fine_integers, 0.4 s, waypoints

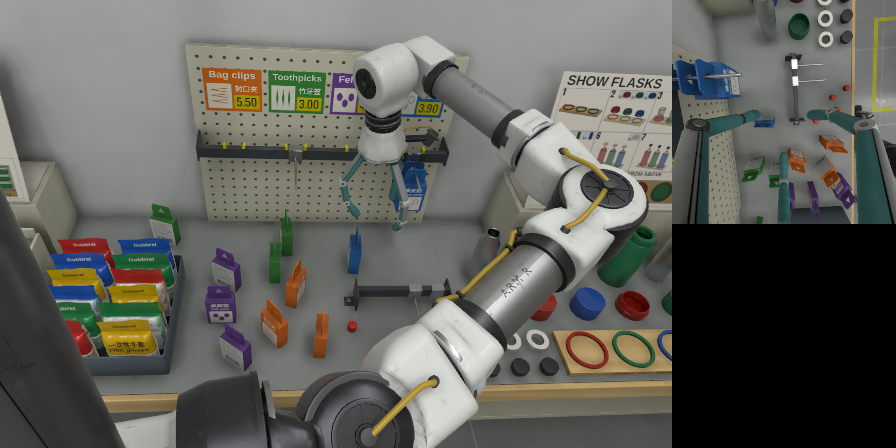R 508 -409 242, -3 -14 -99, -73 68 -7, 81, tips 0 -47 200, 40 23 199, -41 24 200. Base. Camera -147 -108 925, 66 -21 -72, -22 -97 9
50832,-40899,24229,12209,-28011,1760,8100,0,-4704,19987,4014,2319,19936,-4103,2353,19979,0,0,0

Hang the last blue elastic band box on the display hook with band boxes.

57922,-37653,11762,12579,-27855,1762,8104,0,-4682,19985,3989,2297,19907,-4093,2278,20021,2,-21,0
